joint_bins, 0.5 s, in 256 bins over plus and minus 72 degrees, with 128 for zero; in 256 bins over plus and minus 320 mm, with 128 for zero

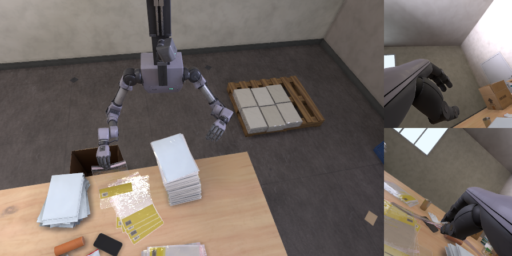R joints 8 30 113 22 -40 11, 608 -375 201, 66 7 -74, 74 6 67, 0, tips 14 37 125, 21 50 126, 5 49 126, -11 47 122, -28 49 110. L joints 29 35 123 63 -43 10, 589 242 437, 63 -63 -45, -49 12 -86, 40, tips 15 -19 124, 23 -74 126, 5 -75 125, -13 -75 122, -34 -75 109. Torso joints 349. Base. Camera 1352 -10 1608, -58 11 -81, 11 99 6

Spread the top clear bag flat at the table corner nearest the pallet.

173 118 116 137 80 113 0 128 128 128 128 128 128 128 128 128 128 128 128 128 128 128 128 128 128 128 128 128 109 128 128 128 128 128 128 128 128 128 128 128 128 128 128 128 128 128 128 128
